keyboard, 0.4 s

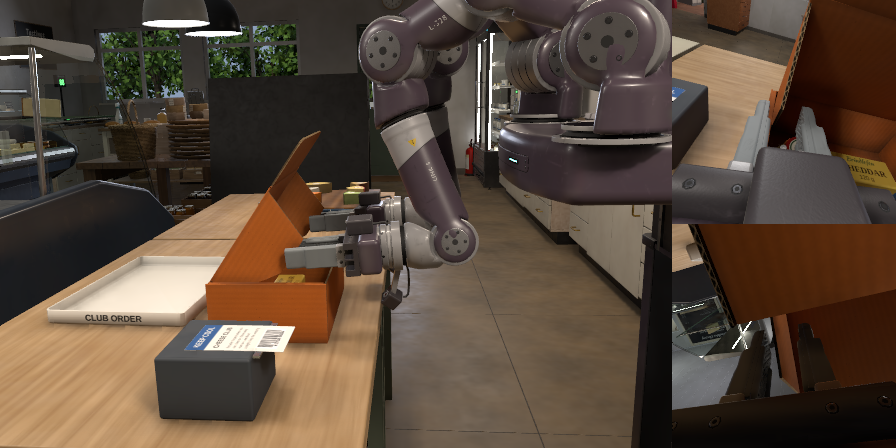R -39 221 1075, -99 8 15, -15 -6 -99, 28. L -65 220 852, -99 7 9, 8 -7 99, 28. Base. Camera 351, -1 21 98, 100 3 0

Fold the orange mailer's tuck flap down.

R> d1 r1 k1 l5 L> d2 k1 l7
